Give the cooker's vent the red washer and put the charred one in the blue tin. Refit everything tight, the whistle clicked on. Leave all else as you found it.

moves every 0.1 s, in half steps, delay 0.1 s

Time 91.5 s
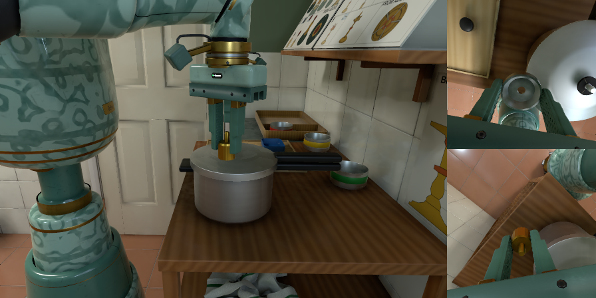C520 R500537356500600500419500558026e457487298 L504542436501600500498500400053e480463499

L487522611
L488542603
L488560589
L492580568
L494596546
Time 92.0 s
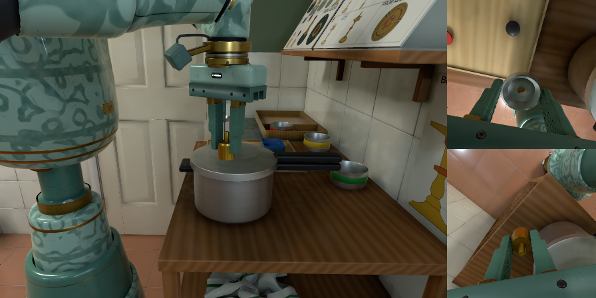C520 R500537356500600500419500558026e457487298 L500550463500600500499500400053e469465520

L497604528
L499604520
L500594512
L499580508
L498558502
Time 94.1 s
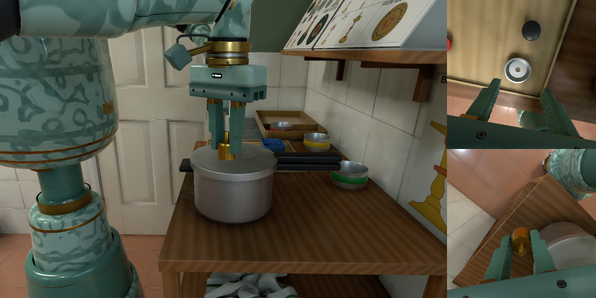C520 R500537356500600500419500558026e457487298 L500562469501600500499500400058e467471521

L505414438
L509432416
L510456398
L513476391
L513490389
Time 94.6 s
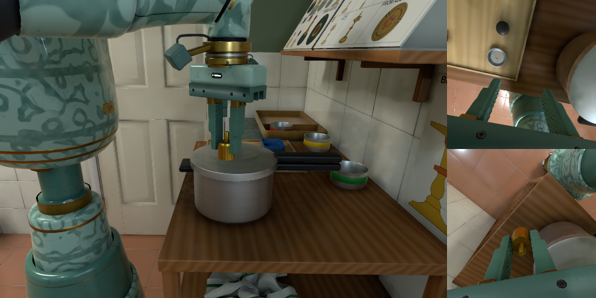C520 R500537356500600500419500558026e457487298 L502542451500600500498500400058e474461512

L511500388
L511504388
L513504389
L513504393
L511506404
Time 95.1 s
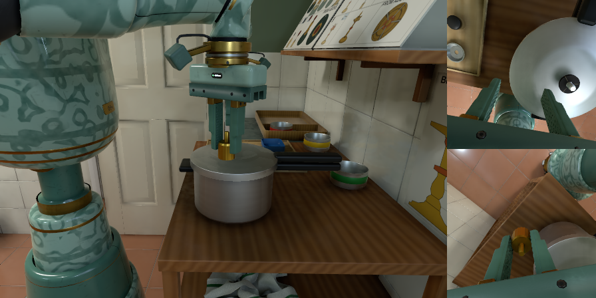C520 R500537356500600500419500558026e457487298 L506541422499600501499501400058e483463485

L508504428
L506500452
L502500478
L501500494
hold
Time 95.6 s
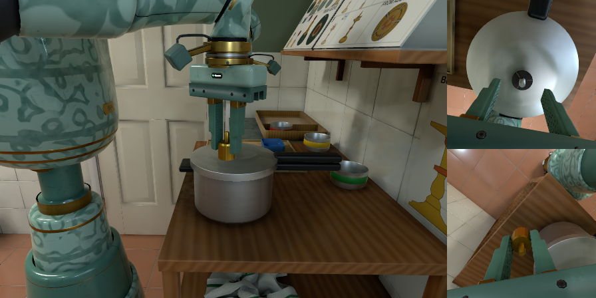C520 R500537356500600500419500558026e457487298 L508542405499600501499501400058e484466469

hold
L500516500498500500491
L500532500
L500538502
L500534500
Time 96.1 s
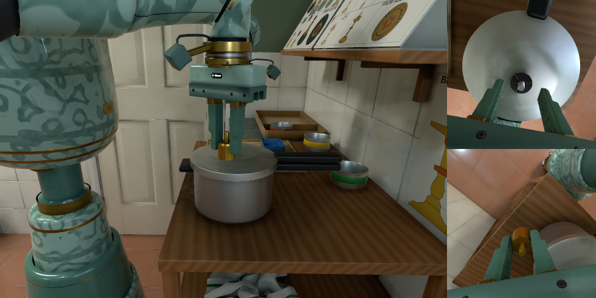C520 R500537356500600500419500558026e457487298 L508546405500600500498500400049e484468469

L498524500
L498514500
hold
hold
L500500500500500500478
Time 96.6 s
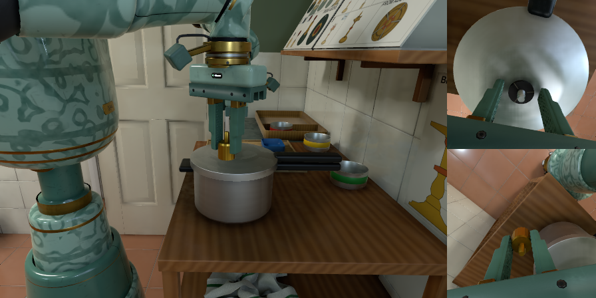C520 R500537356500600500419500558026e457487298 L508552405500600500499500400049e484472468

hold
hold
L498498502
L498496502
L500482500
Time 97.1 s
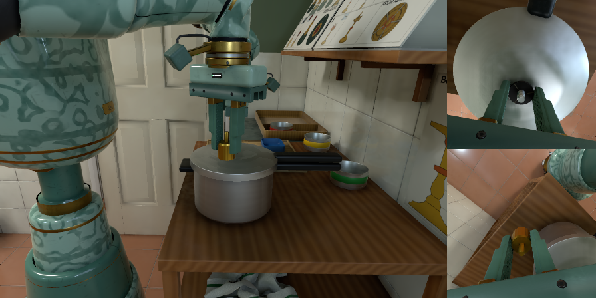C520 R500537356500600500419500558026e457487298 L508552405500600500498500400033e484472468

L500466500
L500460500
L498466502
L498480502
L500492500
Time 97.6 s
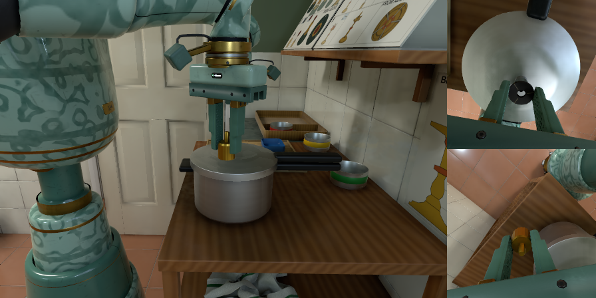C520 R500537356500600500419500558026e457487298 L508544405500600500498500400033e484467469

L500498500
hold
L499498504500500498500
L507498517501498496500
L516500537501496494500
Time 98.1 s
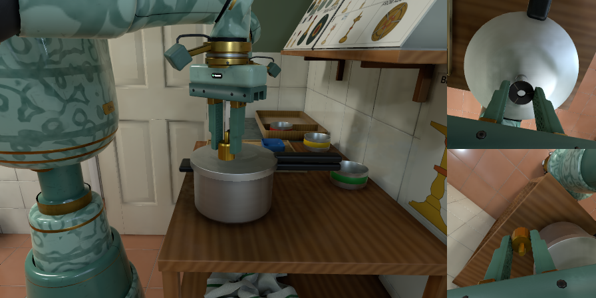C520 R500537356500600500419500558026e457487298 L508543405500600500499500400033e484466469

L527500564502494490500e498498559
L536500585500492486500
L542500599501490484500
L545500603503490482500
L545498603503490482500
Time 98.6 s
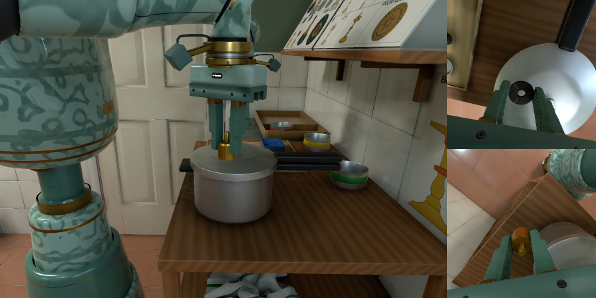C520 R500537356500600500419500558026e457487298 L516543423510599501505500400033e483465485

L545498603503490482500
L543498605501488482500
L545498605501488482500
L545498605501490482500
L545498603503490482500
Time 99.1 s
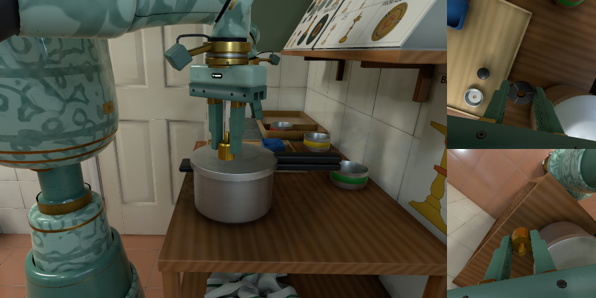C520 R500537356500600500419500558026e457487298 L528543451526596504515500401033e478463504

L545502603503488480500
L545508603501488480500
L543516603502488478500
L541524601501488480500
L538540594502492486500
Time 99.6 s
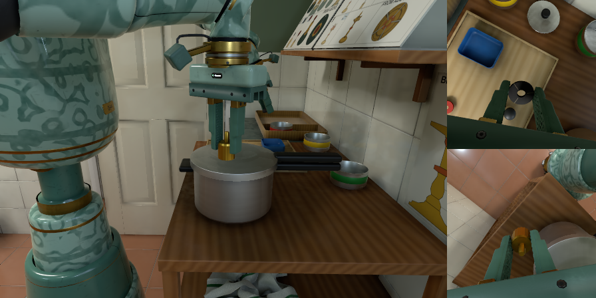C520 R500537356500600500419500558026e457487298 L539545478542591509525498403033e470465518

L534554585
L530572574500500498500
L523584563
L520588550
L515582541
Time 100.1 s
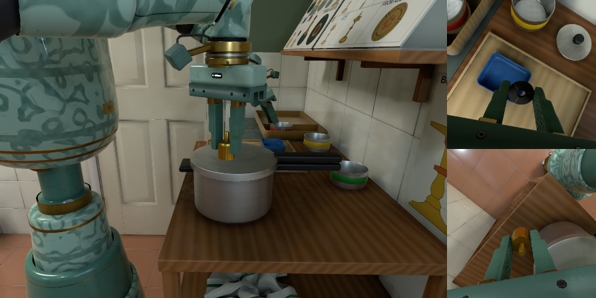C520 R500537356500600500419500558026e457487298 L548561500546588511528498404033e467476520

L511562530
L507540519
L503518507
L500506502
hold
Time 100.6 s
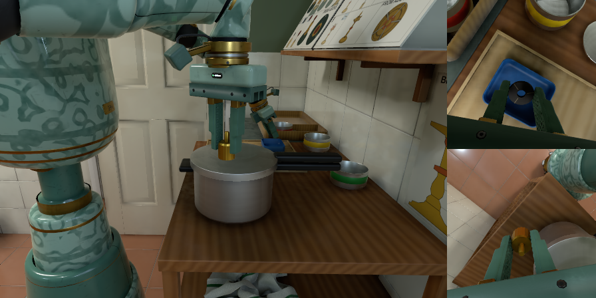C520 R500537356500600500419500558026e457487298 L551575508547588511528498404033e468486515

hold
hold
hold
L499500496
hold
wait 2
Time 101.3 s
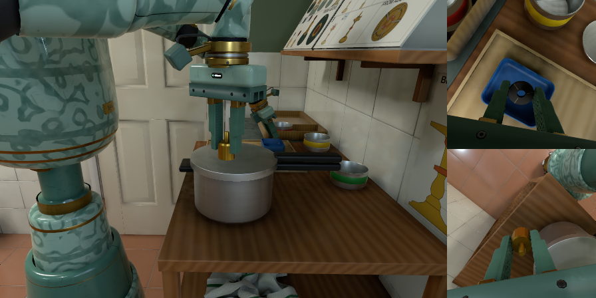C520 R500537356500600500419500558026e457487298 L551575507547588511528498404033e468486515

L500514498
L499532496
L499538496
L498532498
L500520500
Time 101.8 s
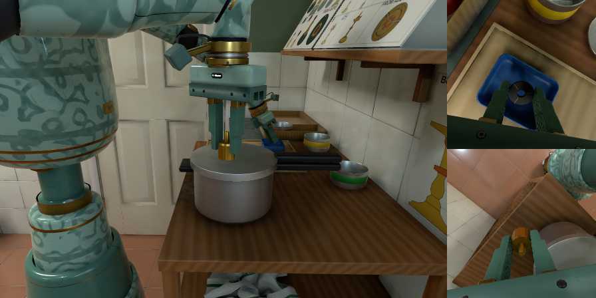C520 R500537356500600500419500558026e457487298 L551581506546588511528498404033e468490512

L498512500500500500513
hold
hold
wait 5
L500500502
hold
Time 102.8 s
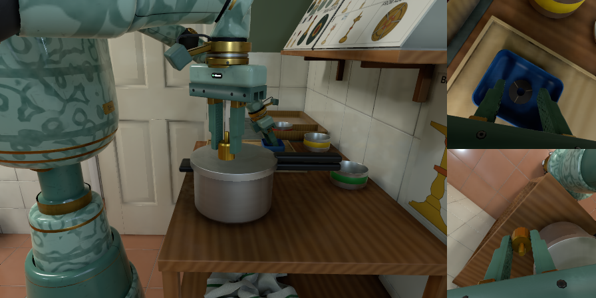C520 R500537356500600500419500558026e457487298 L551584506547588511528498404046e469492510

hold
hold
L496478499
L490458500498500500514
L473444503497500504500
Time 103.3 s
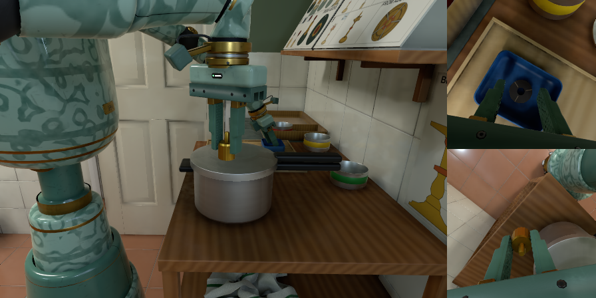C520 R500537356500600500419500558026e457487298 L551581506547588511528498404047e468491511

L451444504498500512500
L422470505496500524500
L397500506492500533500
L385518506491500539500
L381520508491498539500
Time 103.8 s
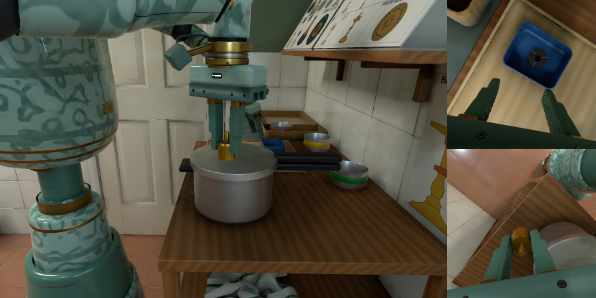C520 R500537356500600500419500558026e457487298 L532574507530595507528498404060e463480524

L385518506491498537500
L393516506492500535500
L420512502493500527500
L447508501495500519500
L471504501
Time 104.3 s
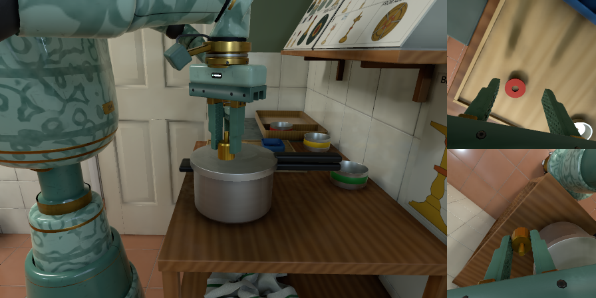C520 R500537356500600500419500558026e457487298 L507578508503600501530500404060e456478531

L490502500499500504500
hold
hold
L500512502500500500489
L499526504
